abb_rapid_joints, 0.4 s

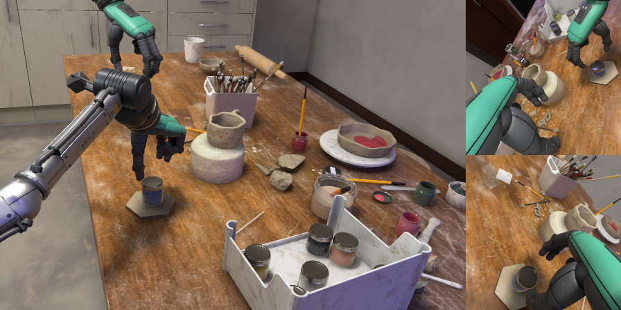R joints 48 32 -46 103 51 -67 6, 527 -39 99, -1 8 -100, 73 68 4, 61, tips 15 9 125, 23 85 125, 6 85 125, -10 40 66, -22 39 60. L joints 68 55 -51 107 77 -70 -1, 532 163 215, 1 -1 -100, -71 70 -1, 57, tips 15 -11 124, 24 -83 125, 6 -83 125, -10 -40 66, -22 -39 60. Torso joints 229. Camera 378 -706 506, 37 79 -49, 92 -38 9
T_ROB_R: MoveAbsJ [48.2,32.1,-46.2,102.6,50.9,-67.3,6.3], vmax, fine, tool0;
T_ROB_R: g_MoveTo 61.5;
T_ROB_R: Set_thumb [14.8,8.5,124.6];
T_ROB_R: Set_index [23.5,84.7,125.3];
T_ROB_R: Set_middle [6.4,85.4,125.1];
T_ROB_R: Set_ring [-9.8,40.3,65.6];
T_ROB_R: Set_little [-21.5,38.9,59.8];
T_ROB_L: MoveAbsJ [67.5,55.1,-50.8,107.3,77.3,-69.5,-0.5], vmax, fine, tool0;
T_ROB_L: g_MoveTo 57.2;
T_ROB_L: Set_thumb [14.8,-10.7,124.1];
T_ROB_L: Set_index [23.6,-83.1,125.3];
T_ROB_L: Set_middle [5.9,-82.6,125.3];
T_ROB_L: Set_ring [-9.9,-40.4,66.0];
T_ROB_L: Set_little [-21.6,-39.1,59.5];
Set_torso [229.1];

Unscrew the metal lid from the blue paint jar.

T_ROB_R: MoveAbsJ [40.2,37.4,-36.5,104.0,63.2,-59.5,7.2], vmax, fine, tool0;
T_ROB_R: Set_thumb [14.9,8.1,124.6];
T_ROB_R: Set_index [23.4,84.9,125.3];
T_ROB_R: Set_middle [6.3,85.5,125.0];
T_ROB_R: Set_ring [-9.8,40.4,65.2];
T_ROB_R: Set_little [-21.3,38.9,59.9];
T_ROB_L: MoveAbsJ [68.0,50.4,-51.9,104.2,79.7,-70.1,-8.3], vmax, fine, tool0;
T_ROB_L: g_MoveTo 57.1;
T_ROB_L: Set_thumb [14.7,-10.6,124.2];
T_ROB_L: Set_index [23.6,-83.4,125.3];
T_ROB_L: Set_middle [5.8,-82.8,125.3];
T_ROB_L: Set_ring [-10.2,-40.4,66.2];
T_ROB_L: Set_little [-21.3,-39.1,59.8];
